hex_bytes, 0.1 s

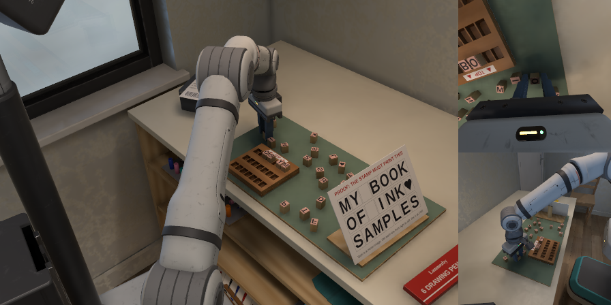R 39 843 1146, 0 100 0, -42 0 91, 27. Camera 876, -5 62 78, 100 8 0

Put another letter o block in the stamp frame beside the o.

800800800800800800FFF
